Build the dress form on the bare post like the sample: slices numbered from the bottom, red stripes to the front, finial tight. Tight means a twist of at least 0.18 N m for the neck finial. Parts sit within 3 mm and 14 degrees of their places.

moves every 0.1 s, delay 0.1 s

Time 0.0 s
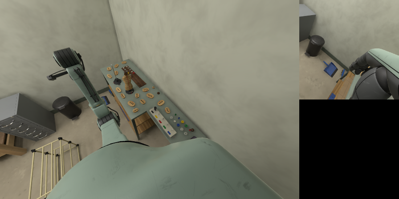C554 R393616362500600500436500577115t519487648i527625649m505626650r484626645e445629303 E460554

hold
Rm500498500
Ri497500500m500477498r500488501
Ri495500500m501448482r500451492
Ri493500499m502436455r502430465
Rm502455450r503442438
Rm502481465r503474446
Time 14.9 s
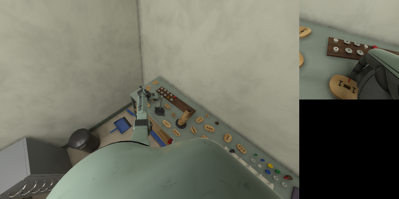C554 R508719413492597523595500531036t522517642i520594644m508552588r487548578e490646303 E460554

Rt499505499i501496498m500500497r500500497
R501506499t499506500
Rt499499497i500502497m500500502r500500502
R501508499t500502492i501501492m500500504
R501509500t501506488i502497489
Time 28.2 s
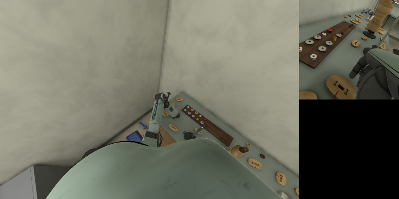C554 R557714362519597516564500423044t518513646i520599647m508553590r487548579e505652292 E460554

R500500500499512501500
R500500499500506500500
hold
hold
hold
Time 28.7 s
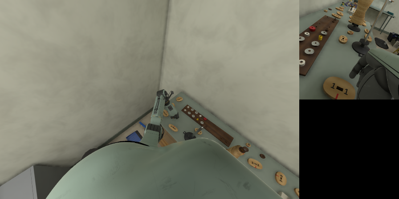C554 R557714362521597513551500414044t518513646i520599647m508553590r487548579e506649296 E460554

R504504501500499501500t502501498i500498496
R507509501500498501500t502503496i500498497
R508512501500497500500t502504501i500496499m500500499r500500499
R506512501t500500498i500499498m500500501r500500501
R502511500500499500500t500501499i500499500m500499500r500500501
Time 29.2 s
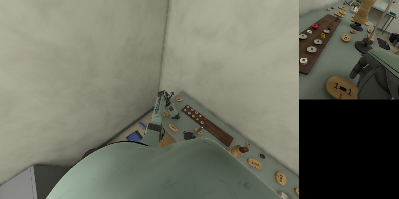C554 R559718362520597513554500416039t520516644i520596644m508553589r487548579e507648297 E460554

R499510499t500504497i500497499m500500498r500500499
Rt500507498i500494499m500499496r500500496
Rm500500496
Rm500500496r500500496
Rm500500496r500500497
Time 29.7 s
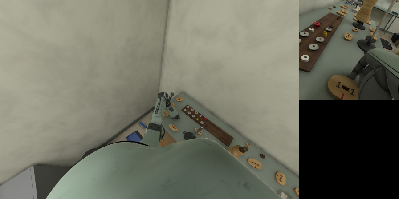C554 R560720363520597514554501416033t521519641i520592642m508552586r487548576e508649297 E460554

R500506498t499502500i500499500m500500496r500500497
R500508499t499504499i500498499m500500496r500501497
R501510499499499500500m500500496r500501497
R501513499i500497499m500500496r500501497
R501515499t499505499m500501497r500501497
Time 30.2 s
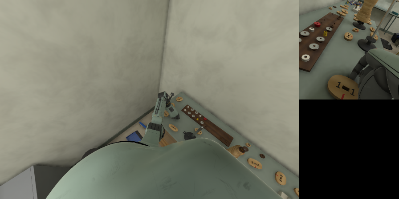C554 R560720363520597514555501416033t521519639i520591641m508552579r487549571e508648297 E460554

R501515499i500497499
Rt500505499m500502498r500501498
hold
R501513498t500505499i500497499r500501499
hold
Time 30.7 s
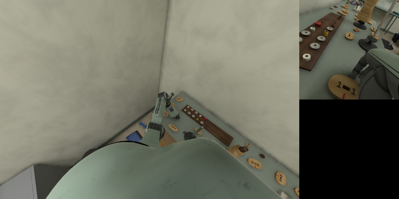C554 R560721364520597514555501416033t521520637i521591639m508554575r487551568e508648298 E460554

R501511498
R501509498t500505499i500497499
R501506498
R500503498
R500500499t500505499i501497499
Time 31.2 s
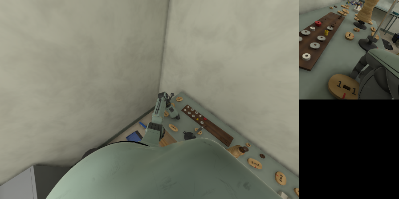C554 R560721363520597514555501416032t521520635i521590637m508554575r487551568e508648297 E460554

R500498499
R500496499
hold
hold
hold
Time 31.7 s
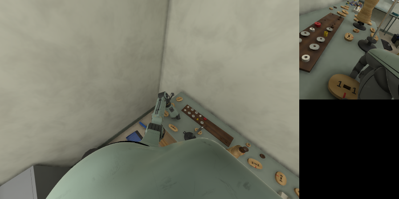C554 R560720362520597513555500416032t521521635i521590637m508554575r487551568e508648296 E460554

R500499500
hold
R500498499
R501492497500498500500
R503483494500494500500
R506478489500490500500
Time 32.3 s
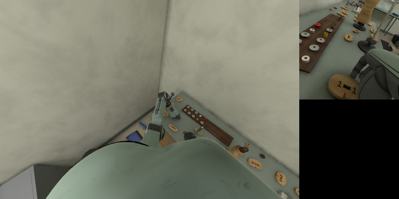C554 R560717361519597514557500418032t521521635i521590637m508554575r487551568e507651293 E460554

R507475486500488500500
R508474484500487500500
R509472483500484499500
R510470481500482499500
R510469480500482499500
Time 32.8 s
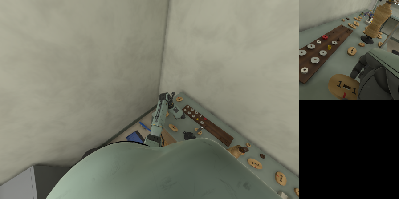C554 R564703354515597519576501435032t521521635i521590637m508554575r487551568e505659276 E460554

R512466479500480500500
R513462478500477500500
R514459477500476499500
R515457476500475499500
R515456476500474500500
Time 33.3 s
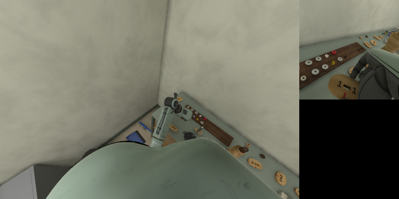C554 R571682342506597523596501472032t521521635i521590637m508554575r487551568e504664262 E460554

R515456475500473500500
R516456474500473499500
R516460473500474499500
R516469472500474500500
R517476472500475500500
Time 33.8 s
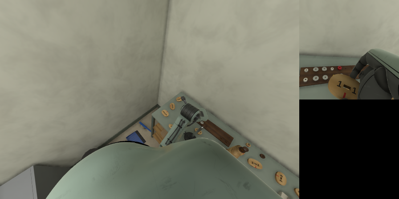C554 R579659328494597524597500523032t521521635i521590637m508554575r487551567e512664258 E460554

R517485470500476500500
R517494468500476500500
R515501470500479500500
R511504476500485500500t502504499i500496498
R507505484500490500500
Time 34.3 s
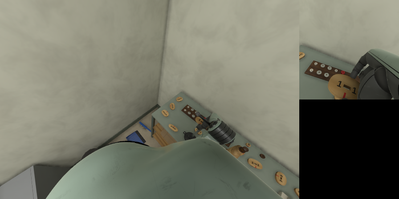C554 R588654312485597520579500561032t521521635i521590637m508554575r487551567e522662252 E460554

hold
R500501499
hold
hold
R500502501499501500500
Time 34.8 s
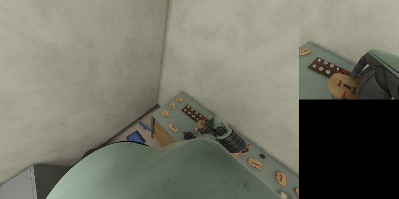C554 R589655309484597519575500566032t522521634i521590636m508554575r487551568e523662251 E460554

R500504503t499505499
R500505503
R500505501
R499504499
R498504497
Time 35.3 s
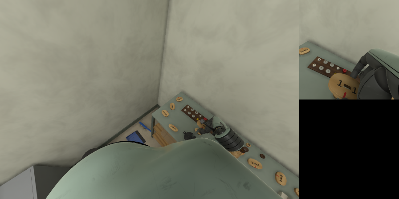C554 R589657309484597518576500565031t521522634i521591635m508554575r487551568e521662251 E460554

R498506498
R500508499
R501508498
R501508498
R502506500
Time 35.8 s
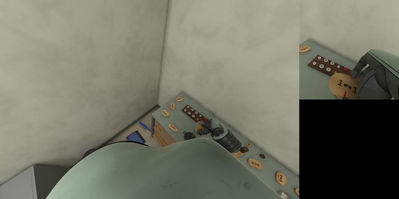C554 R589661308484597518576500565031t521522634i521591635m508554575r487551567e518663250 E460554

R503504502
R502505502
R501509501t501505499
R500518500501501501500i500497499
R500527499503501502500
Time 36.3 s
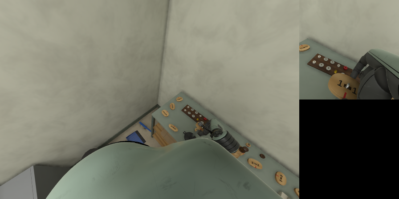C554 R589665309484597518576500565032t521521634i521589635m508554575r487551567e516664249 E460554

R500536499503500502500
R500543499t500506498
R500550500
R500553500
R500553500
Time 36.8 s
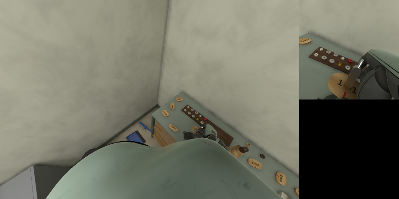C554 R589688309481596521576501565031t522522633i521590635m508554575r487551568e505666244 E460554

R500550499
R500539499
R500526500
R500516500
R500511500
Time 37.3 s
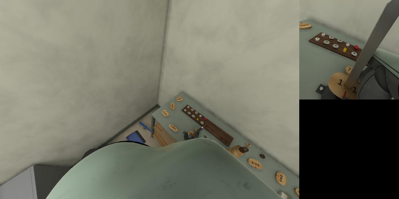C554 R589709308481596521576500565031t522522633i521590635m508554575r487551568e500667242 E460554

R500507500
hold
hold
R500500500500500501500
hold
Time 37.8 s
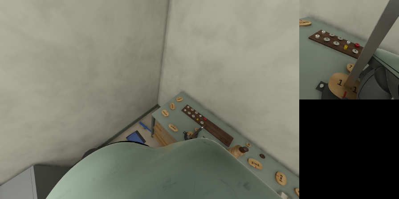C554 R589711308482596521576500565031t522522633i521590635m508554575r487551568e500667242 E460554

hold
Rt499503500
Rt500501500i500499500
R500499500t500500501i500500501
R501497499t500500502i500501502
R502491498t499500502i499501503
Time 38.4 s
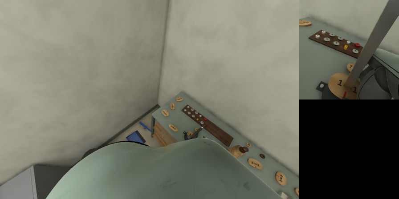C554 R589711308481596521576501565033t522521634i521591636m508554575r487551568e500667242 E460554

R503485496t498499503i499501503
R503483497t498497506i499502505
R501486499t499494508i499504506m500499505r500498504
R500492500i500504505m500498509r500497507
Ri500503502m500498509r500497508
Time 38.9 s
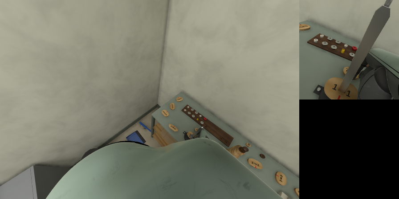C554 R590704307481596521576500565040t519516642i519596643m508553578r487550570e501667243 E460554

Rm500500507r500499507
Rm500500505r500500505
hold
Rt500496501i499504502m500500502
Rt501488504i500511505
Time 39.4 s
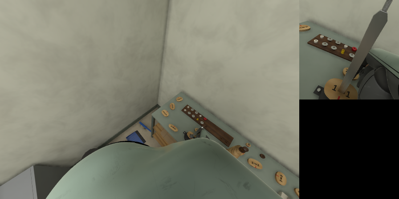C554 R590704307481596521576501565041t520515644i520598645m508552588r487548579e502667243 E460554

R500499500t500480505i500521505m500500501
Rt499481503i501519502r500500501
Rt500485499
Rt500492498i500505498
Rt500496499
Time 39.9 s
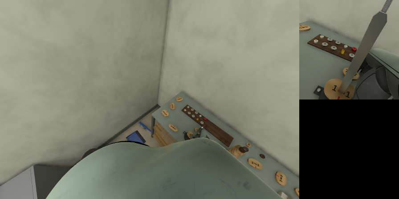C554 R590704307481596521576501565078t520490648i520621650m508552589r487548580e502667243 E460554

Ri500504499
hold
hold
R503491500500499500500t500502501i500497501
R506479500500498500500t500505501i500493501
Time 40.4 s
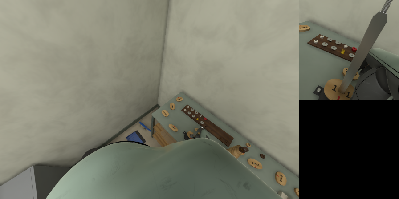C554 R590703307481596521576501565082t519487647i520623649m508552589r487548580e502667243 E460554

R509465500500496500500t500508501i500490501
R510455501500494500500t500510501i500490500
R508448503499494500500t500510501i499491500
R504445507499494500500i499490499
R496446514500493500500t500504499i500497500
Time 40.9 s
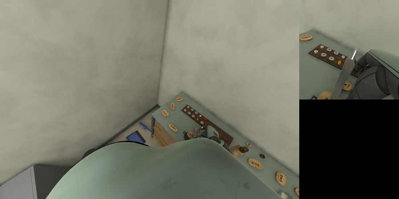C554 R594681308480596519570500572060t519500651i519608650m508552589r487548580e516664248 E460554

R487450520500493500500t500503498i500497500
R478459529500493500500t500506499i500498500
R472468537500492500500t500498500i500499500
R469478543500491500500t500503500i501494500m500500499r500500498
R468485546500490500500t500501500i500499500m500501500r500501500
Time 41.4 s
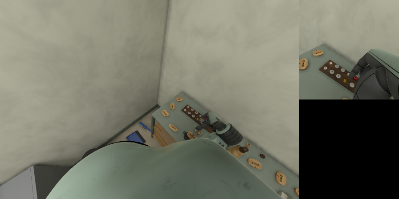C554 R584658323479596516559500581054t519504649i519603650m508552589r487548580e525660258 E460554

R469489547500490500500t500503500m500500501r500500501
R469490548500490500500t500504500m500500501r500500501
R469489547500490500500t500502500i500498500m500500499
R468488546501490500500t500499500i500501500m500500499
R468488542501491500500t500501500
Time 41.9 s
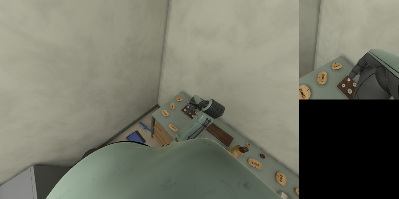C554 R566652348477597510543501590049t519509649i519600650m508553589r487548580e526656272 E460554

R470489536501492500500t500502500m500500501
R477491525501494500500
R485494515500497500500
R493496507
R498499502501499501500
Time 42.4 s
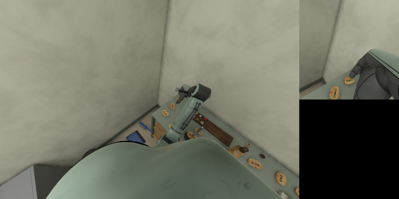C554 R553647363477597507532501595048t519510649i519602650m508553590r487548580e525653280 E460554

hold
hold
hold
B496500500
B489500500
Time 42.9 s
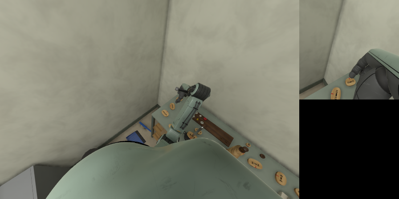C554 R553647363476597508532500595048t519510649i519602650m508553590r487548580e525653280 E460554

B482500500
B474500500
B467500500
B461500500
B455500500
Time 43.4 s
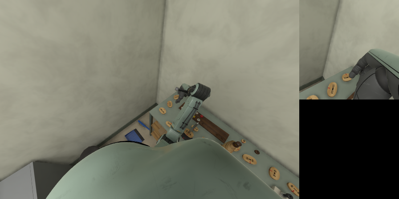C554 R553647363476597508532500595048t519510649i519602650m508553590r487548580e526653278 E460554

B450500500
B446500500
B443500499
B440500499
B438500500
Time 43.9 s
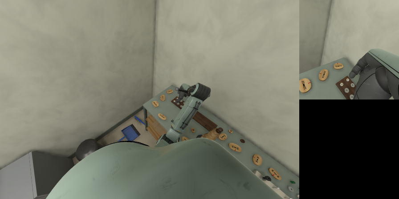C554 R553647363476597508532500595048t519510649i519602650m508553590r487548580e527653277 E460554

B437500500
B437500500
B438500499
B441500499
B444500500
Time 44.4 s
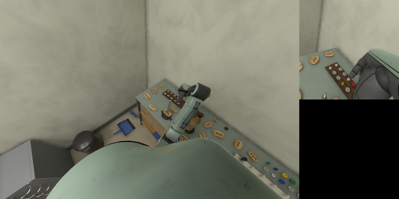C554 R553647363476597508532500595048t519510649i519602650m508553590r487548580e526653278 E460554

B448500500
B452500500
B458500500
B464500500
R499500501 B470500500
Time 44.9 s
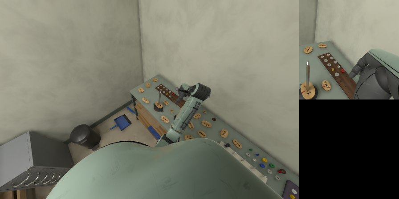C554 R553647363476597508532500595048t519510649i519602650m508553590r487548580e525653279 E460554

B477500500
B485500500
B493500500
B498500497
B500500491
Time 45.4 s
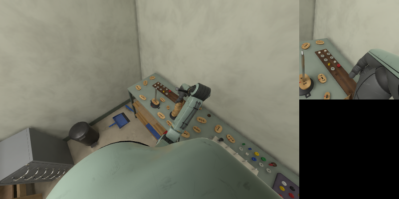C554 R553647363476597508532500595048t519510649i519602650m508553590r487548580e524653280 E460554

B500500482
B500500473
B500500465
R501500499 B500500457
B500500451
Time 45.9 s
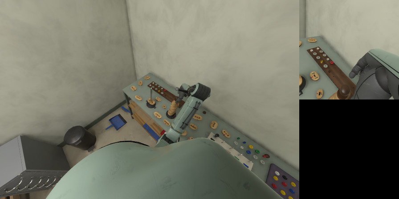C554 R553647363476597508532500595048t519510649i519602650m508553590r487548580e526653280 E460554

R501500500500501500500 B500500446
B500500442
B500500438
B500500436
B500500435
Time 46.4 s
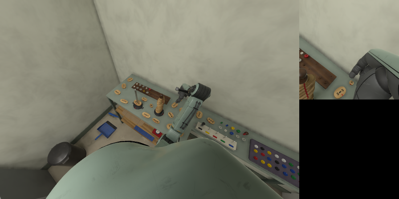C554 R554647363476597508533500595048t519510649i519602650m508553590r487548580e526653280 E460554

B500500435
B500500436
B500500439
B500500443
B500500449
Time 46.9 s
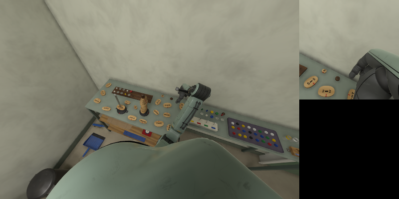C554 R554647363476597508533500595048t519510649i519602650m508553590r487548580e526653280 E460554

B500500455
R499500500 B500500461
B500500468
B500500477
R499500500 B500500486
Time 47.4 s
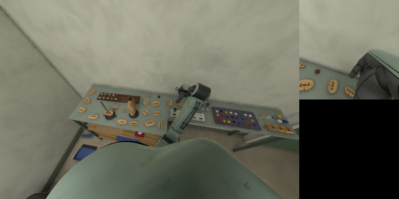C554 R553647363476597508533500595048t519510649i519602650m508553590r487548580e525653280 E460554

R498500500
hold
hold
hold
hold
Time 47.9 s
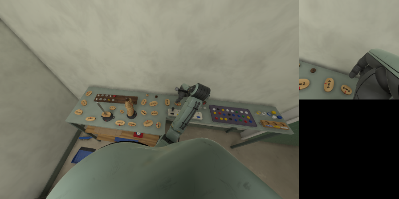C554 R553647363476597508533500595048t519510649i519602650m508553590r487548580e524653280 E460554

R495508504500498500500
R490517509500495500500
R483527515500492499500
R478536520500490499500
R474542522500488499500
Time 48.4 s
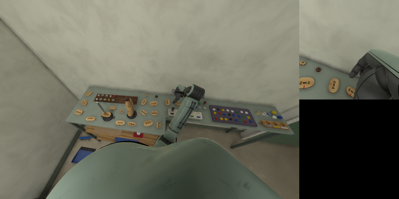C554 R546658369476597505522501598048t519510649i519602650m508553590r487548580e520655279 E460554

R473544523500487499500
R473545524501488500500
R473545524501488500500
R473545524501487499500
R473544525501487499500
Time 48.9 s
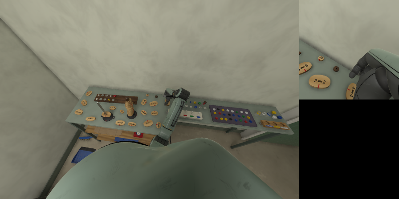C554 R531683382476597498497501600048t519510649i519602650m508553590r487548580e514656280 E460554

R473545525501488499500
R473544524501488499500
R474541522501488499500
R477537520502490499500
R483527515502493500500
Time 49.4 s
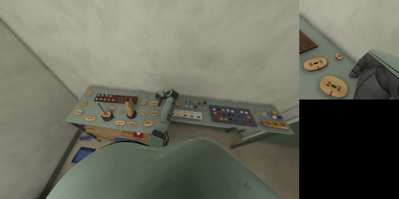C554 R517706394479597493474501597048t519510649i519602650m508553590r487548580e512652289 E460554

R489517510501495500500
R495508505
hold
hold
hold
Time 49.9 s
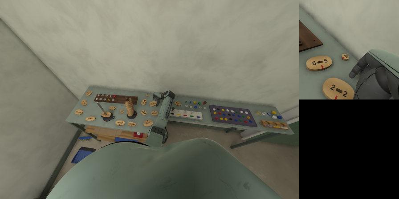C554 R514711396479598493470500595048t519510649i519602650m508553590r487548580e512651292 E460554

hold
hold
R496505501
R492510502t500504500i500496500m500500499r500500499
R492513501501500500500t500501500i500499500m500500499r500500499
R495515500t500501500i500498500
